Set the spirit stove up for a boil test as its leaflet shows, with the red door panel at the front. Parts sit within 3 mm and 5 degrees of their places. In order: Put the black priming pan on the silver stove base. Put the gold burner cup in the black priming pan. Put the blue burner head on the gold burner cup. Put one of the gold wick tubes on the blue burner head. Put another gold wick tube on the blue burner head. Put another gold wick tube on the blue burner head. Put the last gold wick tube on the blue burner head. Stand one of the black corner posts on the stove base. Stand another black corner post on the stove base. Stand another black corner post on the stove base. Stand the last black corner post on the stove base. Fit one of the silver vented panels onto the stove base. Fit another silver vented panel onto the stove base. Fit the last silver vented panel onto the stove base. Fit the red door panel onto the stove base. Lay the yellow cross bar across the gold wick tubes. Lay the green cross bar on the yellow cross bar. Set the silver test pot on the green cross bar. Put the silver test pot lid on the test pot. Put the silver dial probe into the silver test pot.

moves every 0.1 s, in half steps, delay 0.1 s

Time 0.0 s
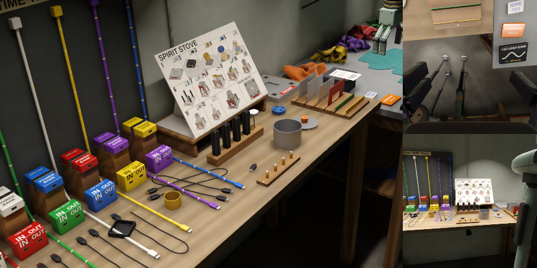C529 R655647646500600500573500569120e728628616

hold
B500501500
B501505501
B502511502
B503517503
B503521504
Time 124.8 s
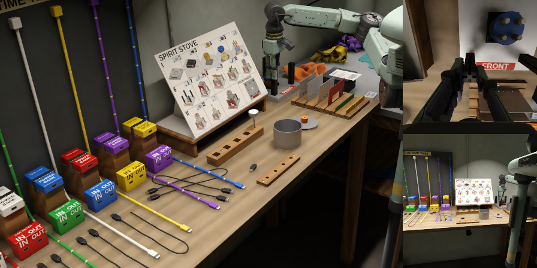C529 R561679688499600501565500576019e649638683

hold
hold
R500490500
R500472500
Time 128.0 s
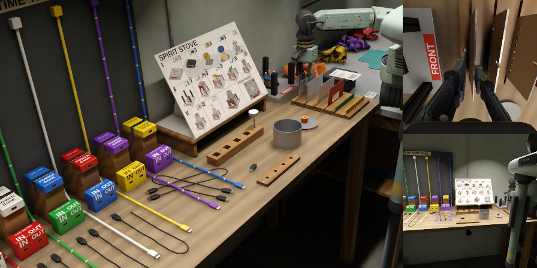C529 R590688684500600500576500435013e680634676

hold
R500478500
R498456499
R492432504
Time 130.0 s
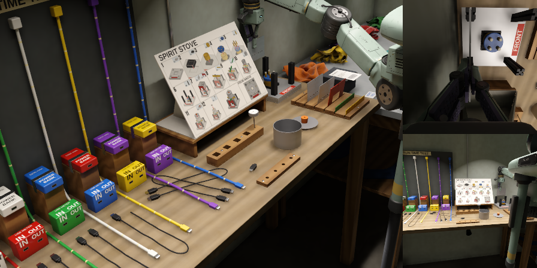C529 R543658717500600500576500435001e615627672

hold
hold
R502502501
R502506501500502500500
R502508501
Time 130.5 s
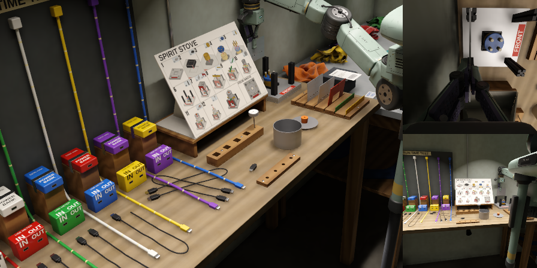C529 R543658718500600500576500435001e615627672

R504510501
R504514501
R502516501
R498512499
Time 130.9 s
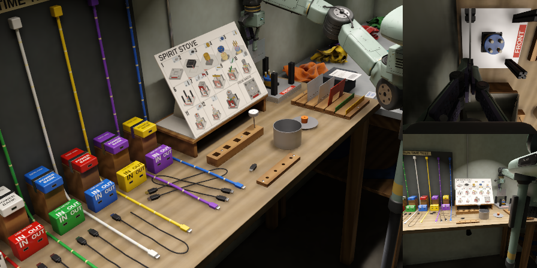C529 R544661718500600500575500434001e617628673

hold
R500500500
hold
R500502500
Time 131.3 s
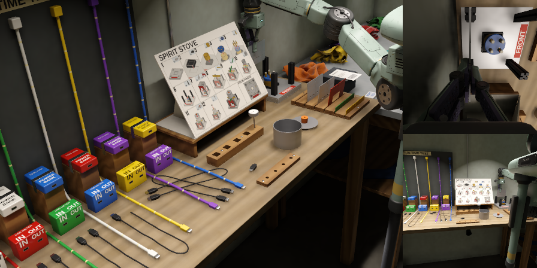C529 R544662718500600500575500434001e617629673

R500516500
R500532500
R502544501
R500546500
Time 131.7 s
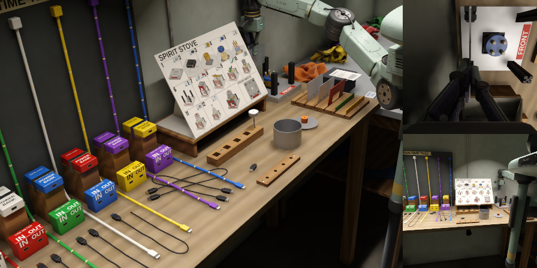C529 R544667718500600500575500434001e619630675

R500548500
R500548500
R500546500
R500544500
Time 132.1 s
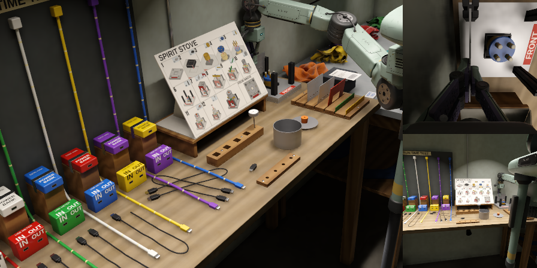C529 R544677718500600500575500434001e622635678

R502534501
R500524500
R500512500
hold
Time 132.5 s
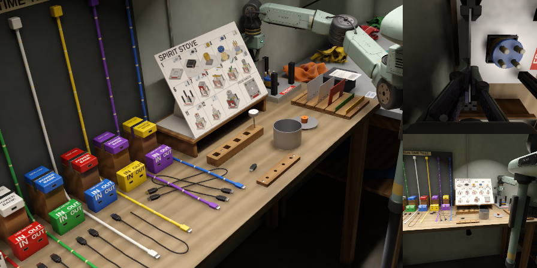C529 R544683718500600500575500434001e624638679

hold
R500502500500500500510
R500502500500500500508
hold
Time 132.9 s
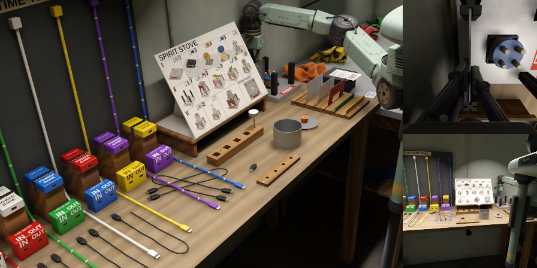C529 R544684718500600500575500434004e624638680

hold
R500488500
R500470500
R500458500
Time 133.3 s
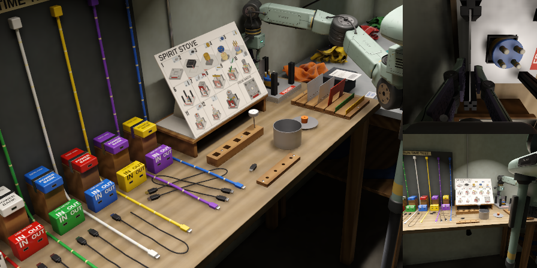C529 R544682718500600500575500434014e624638679

R500458500
R513464490500500500510
R536464472
R562462454
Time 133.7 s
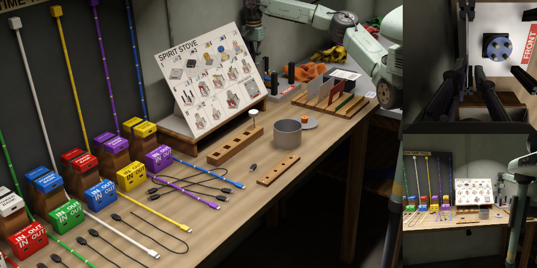C529 R546674716500600500575500434017e624634678

R581460443
R591468436
R599480432e615470494
R601494429
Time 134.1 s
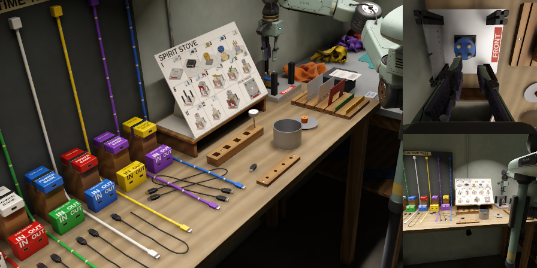C529 R560667706499600501575501434024e644628679

R600508430
R599520429
R597528428
R587532431497498498500
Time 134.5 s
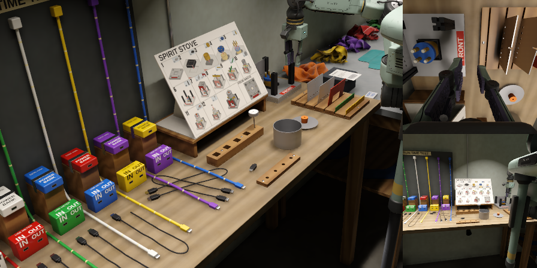C529 R581668691499600501575502434024e669625676

R572530441
R550528457
R529524475
R512518487
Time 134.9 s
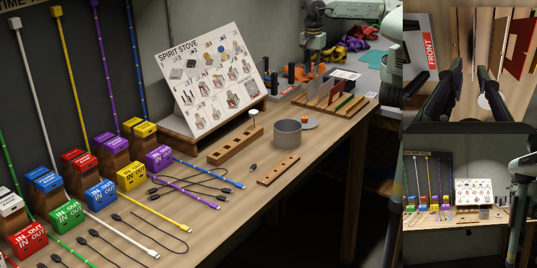C529 R597675678500600501576501435024e685628671

hold
hold
R500500500
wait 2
R502518501
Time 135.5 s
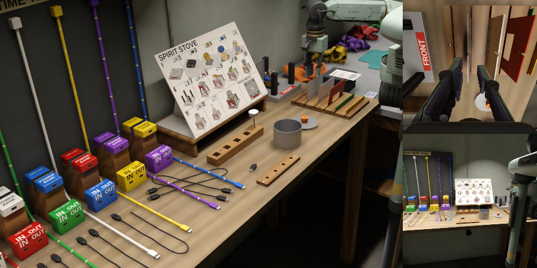C529 R598677677500600500576500435024e687629671

R502536501
R500542500
R500536500
R500532500
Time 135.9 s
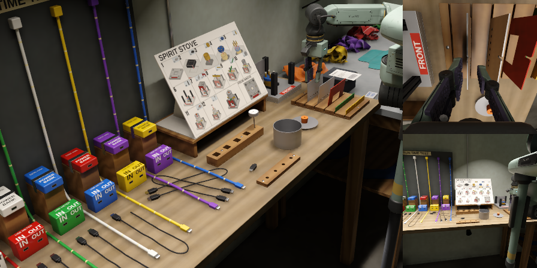C529 R598682677500600500576500435024e687631672

R500526500502500501476
R501518498
R501510498
hold
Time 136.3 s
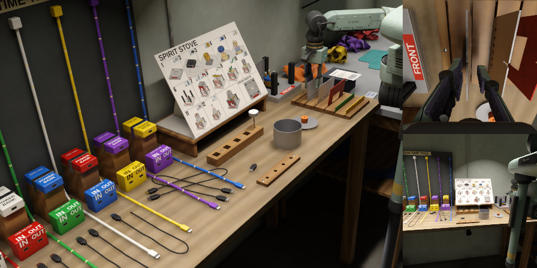C529 R598688677500600501576500435024e688634673

hold
hold
hold
hold
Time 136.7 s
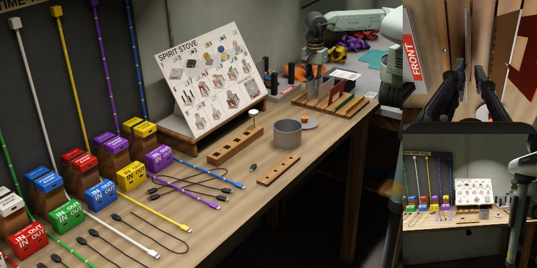C529 R598689677500600501576501435015e688634673

hold
R500484500
R498468499500498500500
R493462500500490500500
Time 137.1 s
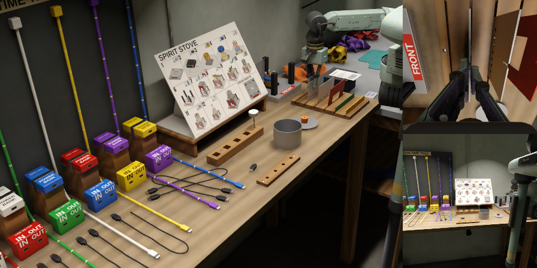C529 R598687677500600501576500435001e688634672

R484462501500478500500
R474452501500460500500
R463438502500446500500
R452428507500436500500
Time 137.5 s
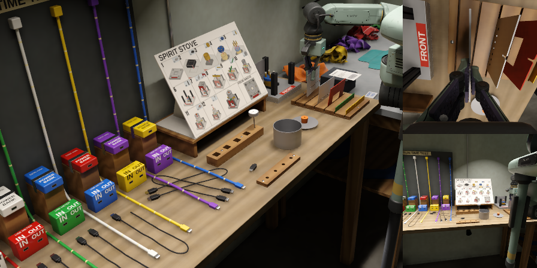C529 R596680677500600500583500444001e684632673

R443424512501432498500e428480516
R434422521501428498500
R428426529500428500500
R422438537502426501500
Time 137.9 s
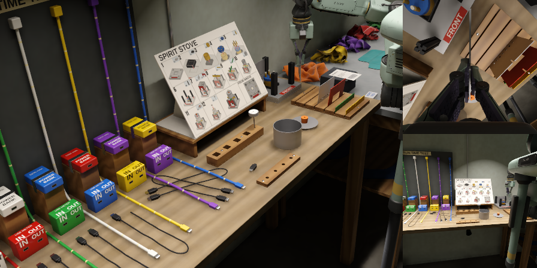C529 R583662680500600500600500495001e669628677

R417450543502426501500
R418472546503428500500
R417488547503430500500
R429510541502440501500
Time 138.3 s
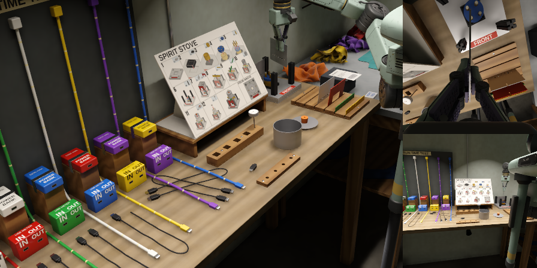C529 R566651688500600499588500548001e647628679

R442526534503452502500
R467534520503472502500
R486534509502488501500
R498522503
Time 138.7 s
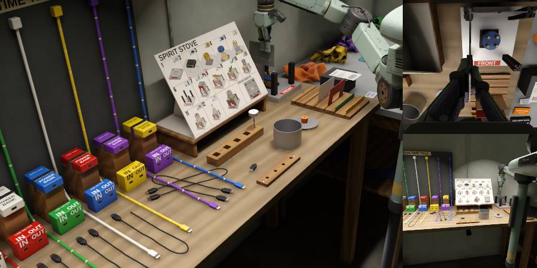C529 R554654695500600500567500574001e635631680

hold
hold
hold
R500504500
R498508499
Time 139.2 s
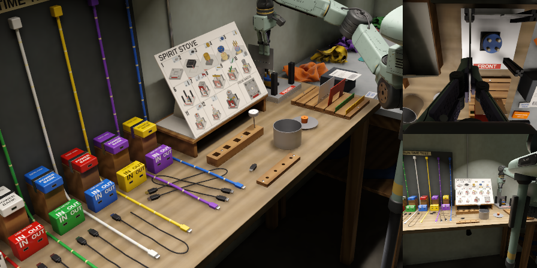C529 R553658695500600500565500576001e635633680

R498510499500502500500e506496499
R497510500e507490498
R500512500e510490497
R500518500e511494498
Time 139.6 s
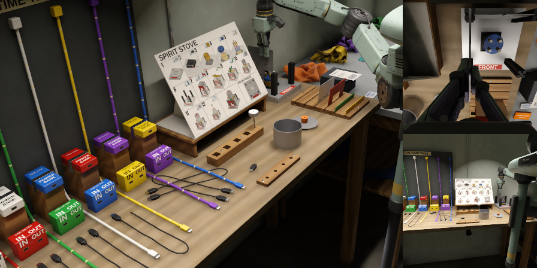C529 R553660695500600500566500575001e636632680

hold
R500504500
hold
R500500500
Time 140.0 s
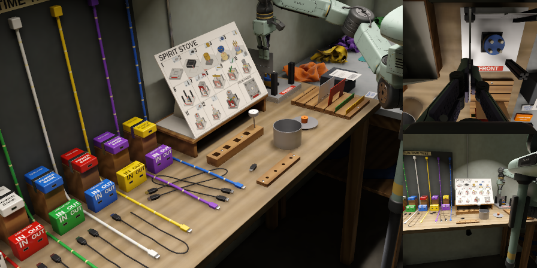C529 R553662695500600500566500575001e637631680

R500502500
R500516500
R500532500
R500544500
R499548502
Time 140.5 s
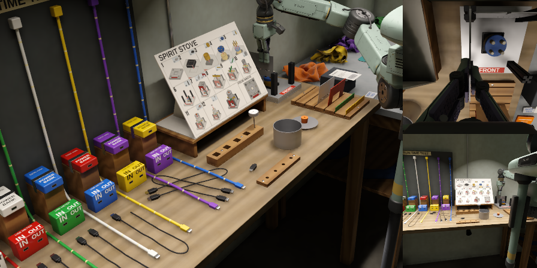C529 R553665695500600500566500575001e638633681

R500548500
R500548500
R500546500
R500544500
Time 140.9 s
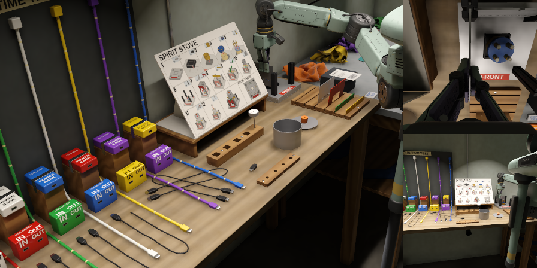C529 R553677695500600500566500575001e640638683

R500534500
R500524500
R500512500
hold
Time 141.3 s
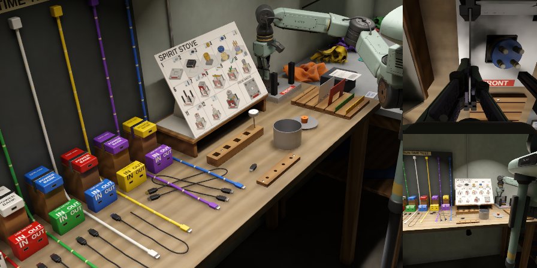C529 R553684695500600500566500575001e641642684

hold
R500504500500500500510
R500504500500500500508
hold
hold
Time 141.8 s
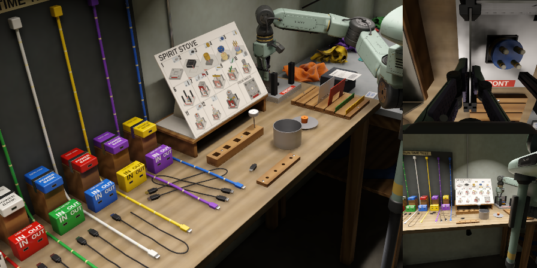C529 R553684695500600500566500575011e641642684

R500488500
R500468500
R500456500
R500458500
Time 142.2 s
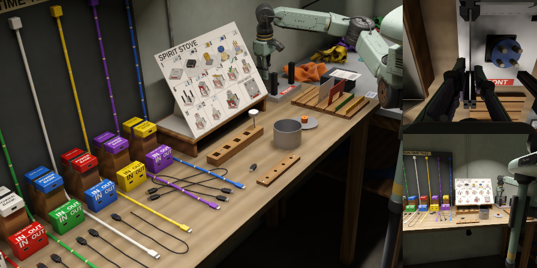C529 R553681695500600500566500575014e640641684

R512462497500512500510
R531460489500534500500
R554456481500554500500
R572452474500568500500
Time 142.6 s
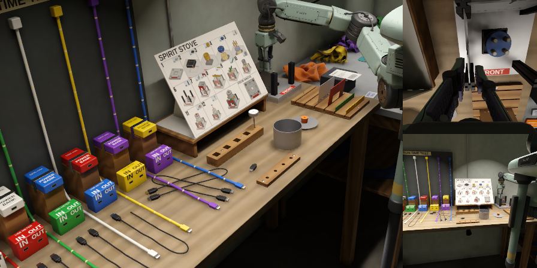C529 R556673694499600500574500567020e642636682

R590460468500574500500
R603476460498574499500
R609498455498574499500
R610518450498574499500e619480465
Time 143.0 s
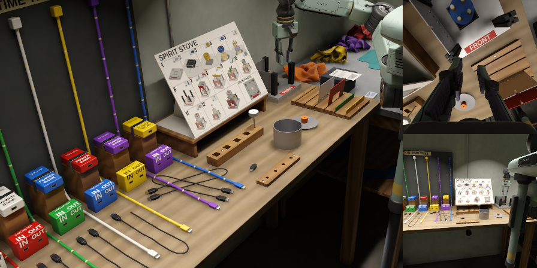C529 R571665689499600501596500528024e661629679

R603532447497576500500e613484457
R591536449497576500500e601486453
R577536455496572499500e581502463
R562532461497564500500e562520477
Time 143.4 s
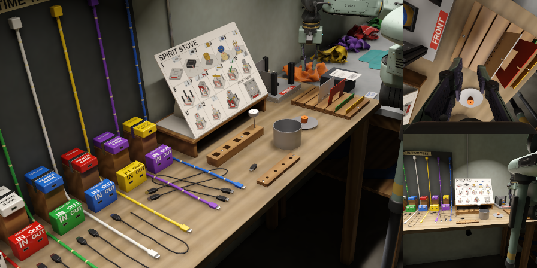C529 R595670677499600501594501467024e684625670

R542526474498546499500e542520487
R524522485498528499500
R510516493498514499500
hold
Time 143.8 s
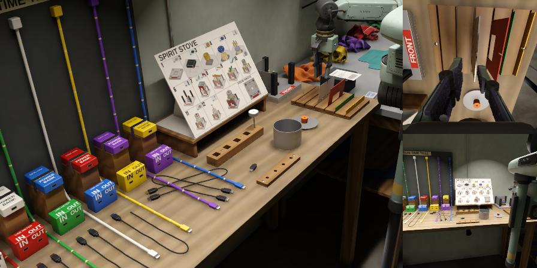C529 R605675671500600501578501437024e695628666

R500502500
hold
hold
hold
R501518498
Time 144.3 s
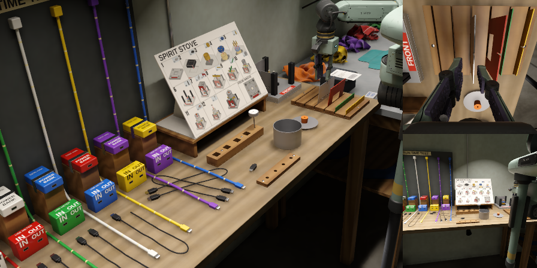C529 R606677670500600501575500434024e695628666

R502536497
R502540497
R501536498
R501532498
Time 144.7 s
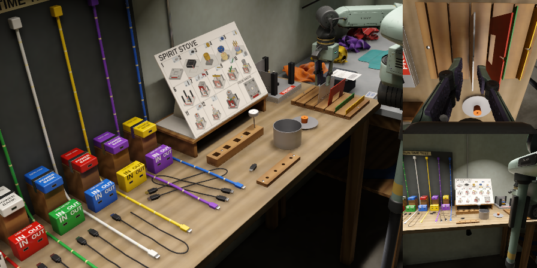C529 R606683670500600500576500435024e696631667

R501528498500500500476
R500518500
R499508502
R497502500
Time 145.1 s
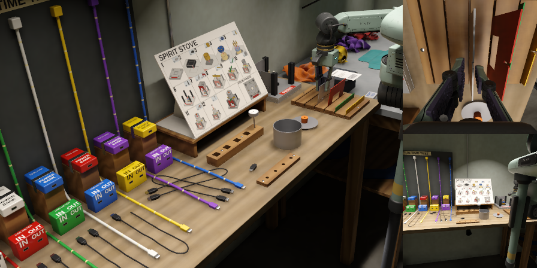C529 R606688669500600500576500434013e696633667

hold
R500500500
hold
R500498500
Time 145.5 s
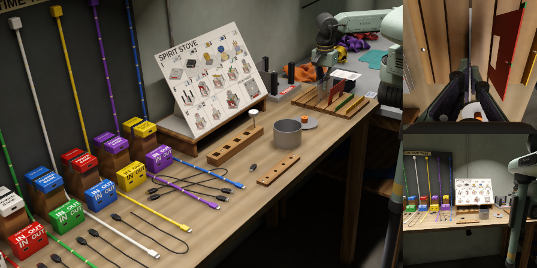C529 R606689670500600500576500434001e696633668

R500484500
R499466502500498500500
R498458509500490500500
R496456519500478500500
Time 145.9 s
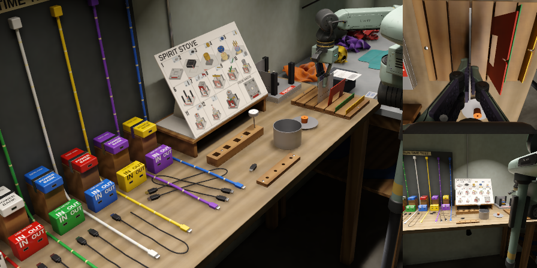C529 R606685670500600500576500435001e696632667

R490442533500462500500
R485428546500448500500
R476416562500436500500
R466412572501430498500
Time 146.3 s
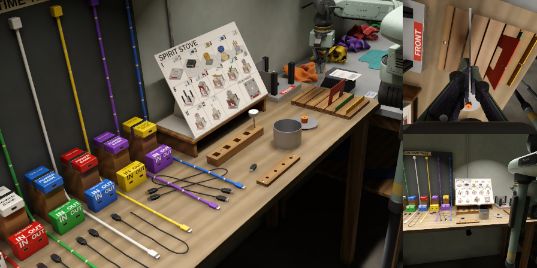C529 R603671678499600500592500462001e692632669

R453416579501428498500
R444430583503430500500e418470519
R435448589503430500500e414464510
R430466593504428501500e405482516
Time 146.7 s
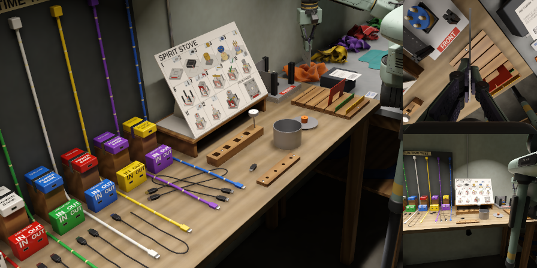C529 R593654695500600499599500513001e676629675

R428492591503426502500e403506522
R433512585502428501500
R447522570503440500500
R460524553504452501500
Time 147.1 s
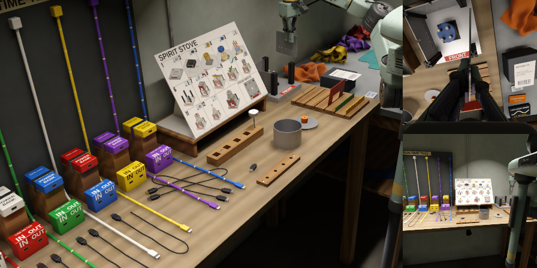C529 R579653713500600498579501561001e656629679

R475526534504470501500
R488524516504486501500
R495516506502494501500
hold
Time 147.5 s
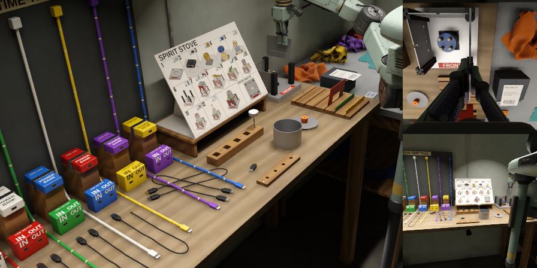C529 R575657719500600500566500575001e648632681

hold
hold
R499506502500502500500
R499512502
R499518502
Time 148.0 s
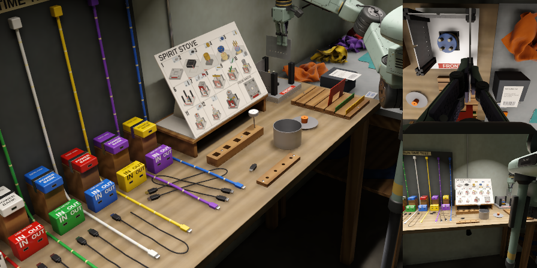C529 R574658720499600500566500575001e648632681

R500520500
hold
hold
R500500500
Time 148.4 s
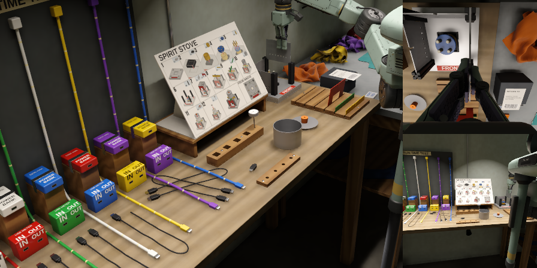C529 R574662720500600500566500575001e649634682

hold
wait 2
R500516500
R500534500
R500544500
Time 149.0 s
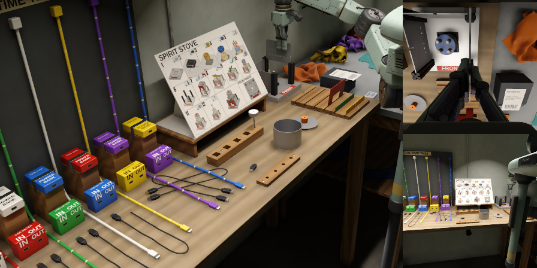C529 R574663720499600500566500575001e650635682

R500546500e515510504
R500548500e517500500
R502546501e513506502
R500548500e512516504
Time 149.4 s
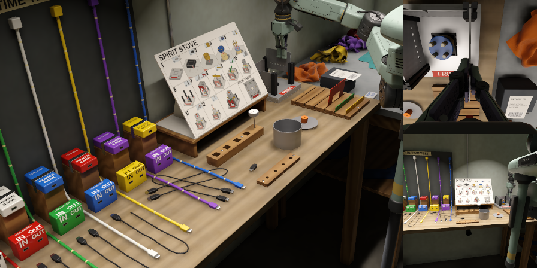C529 R574672720500600500566500575001e653637683

R500546500e508520506
R500536500
R500522500
R500512500
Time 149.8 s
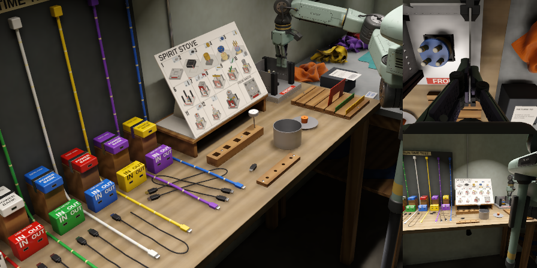C529 R574682720500600500566500575001e655641684

hold
hold
R500502500500500500510
R500502500500500500508
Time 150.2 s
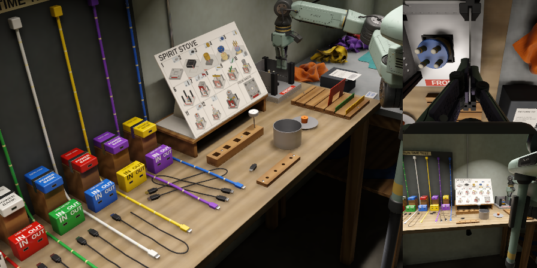C529 R574684720499600500566500575001e655642684

hold
hold
R500488500
R500468500
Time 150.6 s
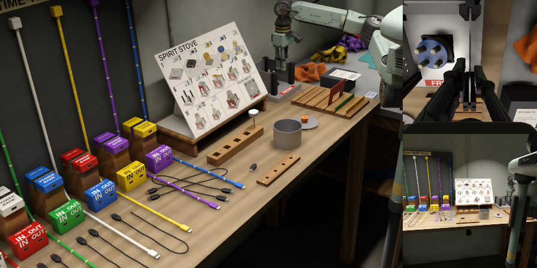C529 R574684720500600500566500575014e655642684

R500452500
R500446500
R508448489500520500510
R525452466500556500500
